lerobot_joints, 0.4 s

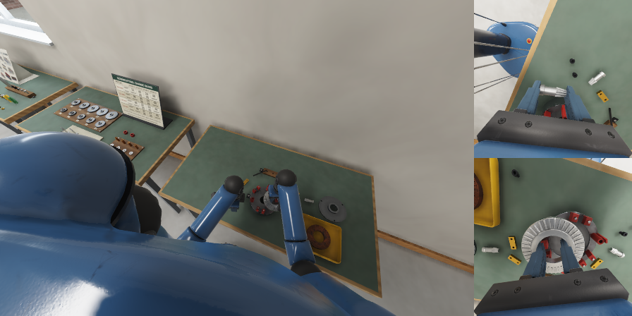R joints -27 8 98 0 -106 2, 441 -33 982, 0 -1 -100, -42 91 -1, 31. L joints -15 -13 119 0 -106 -57, 338 147 972, 0 0 -100, 95 31 0, 48. Torso joints 844. Base. Camera 98 29 1759, 53 23 -82, 40 -92 0
{"right_j1.pos": -27.2, "right_j2.pos": 8.2, "right_j3.pos": 97.7, "right_j4.pos": -0.4, "right_j5.pos": -106.0, "right_j6.pos": 2.1, "right_grip.pos": 32, "left_j1.pos": -15.0, "left_j2.pos": -13.5, "left_j3.pos": 118.9, "left_j4.pos": -0.1, "left_j5.pos": -105.6, "left_j6.pos": -56.7, "left_grip.pos": 51, "t1.pos": 843.9, "forward.pos": 0.0, "left.pos": 0.0, "turn_left.pos": 0.0}

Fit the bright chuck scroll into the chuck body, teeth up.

{"right_j1.pos": -32.4, "right_j2.pos": 12.9, "right_j3.pos": 89.6, "right_j4.pos": -0.2, "right_j5.pos": -102.3, "right_j6.pos": 0.0, "right_grip.pos": 40, "left_j1.pos": -15.3, "left_j2.pos": -13.6, "left_j3.pos": 119.1, "left_j4.pos": -0.1, "left_j5.pos": -105.6, "left_j6.pos": -56.4, "left_grip.pos": 41, "t1.pos": 844.3, "forward.pos": 0.1, "left.pos": -0.2, "turn_left.pos": 0.0}
